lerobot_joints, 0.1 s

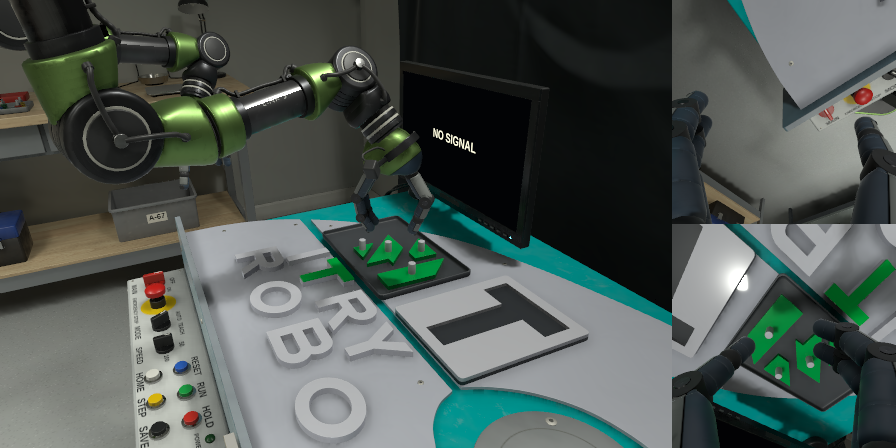R joints 34 2 96 -35 -78 -118, 408 -511 119, 0 0 -100, 8 100 0, 52, tips 0 -35 146, 12 34 147, -12 34 147. L joints -29 42 39 20 -116 32, 544 -77 134, 0 0 -100, -100 0 0, 126, tips 0 75 145, 12 -74 147, -12 -74 147. Torso joints 769. Camera -307 -676 459, 85 31 -42, 32 -95 -5
{"right_j1.pos": 33.5, "right_j2.pos": 2.1, "right_j3.pos": 96.2, "right_j4.pos": -35.0, "right_j5.pos": -78.5, "right_j6.pos": -117.7, "right_grip.pos": 41, "right_thumb_x.pos": 0.0, "right_thumb_y.pos": -35.2, "right_thumb_z.pos": 145.7, "right_index_x.pos": 11.5, "right_index_y.pos": 33.7, "right_index_z.pos": 147.0, "right_middle_x.pos": -11.5, "right_middle_y.pos": 34.2, "right_middle_z.pos": 146.8, "left_j1.pos": -29.1, "left_j2.pos": 42.0, "left_j3.pos": 38.7, "left_j4.pos": 20.3, "left_j5.pos": -115.5, "left_j6.pos": 32.2, "left_grip.pos": 100, "left_thumb_x.pos": 0.0, "left_thumb_y.pos": 75.2, "left_thumb_z.pos": 145.4, "left_index_x.pos": 11.5, "left_index_y.pos": -74.1, "left_index_z.pos": 146.5, "left_middle_x.pos": -11.5, "left_middle_y.pos": -74.1, "left_middle_z.pos": 146.5, "t1.pos": 768.6}

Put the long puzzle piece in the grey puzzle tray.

{"right_j1.pos": 32.6, "right_j2.pos": -0.9, "right_j3.pos": 103.1, "right_j4.pos": -34.8, "right_j5.pos": -82.4, "right_j6.pos": -119.3, "right_grip.pos": 42, "right_thumb_x.pos": 0.0, "right_thumb_y.pos": -35.5, "right_thumb_z.pos": 145.7, "right_index_x.pos": 11.5, "right_index_y.pos": 33.9, "right_index_z.pos": 147.0, "right_middle_x.pos": -11.5, "right_middle_y.pos": 34.4, "right_middle_z.pos": 146.7, "left_j1.pos": -29.2, "left_j2.pos": 42.1, "left_j3.pos": 38.4, "left_j4.pos": 20.2, "left_j5.pos": -115.4, "left_j6.pos": 32.1, "left_grip.pos": 100, "left_thumb_x.pos": 0.0, "left_thumb_y.pos": 75.2, "left_thumb_z.pos": 145.4, "left_index_x.pos": 11.5, "left_index_y.pos": -74.1, "left_index_z.pos": 146.5, "left_middle_x.pos": -11.5, "left_middle_y.pos": -74.1, "left_middle_z.pos": 146.5, "t1.pos": 768.6}
